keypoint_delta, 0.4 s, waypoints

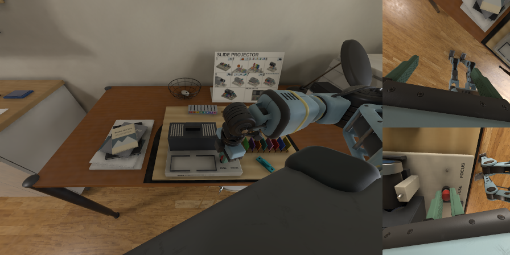R 126 447 253, -1 100 0, 28 1 -96, 16. L -396 119 60, 0 100 0, 91 0 41, 110. Base. Head -24 47. Camera 520, 0 73 68, 100 0 0

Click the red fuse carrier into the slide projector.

R499498500492500527508500473 L500500501 B500500500
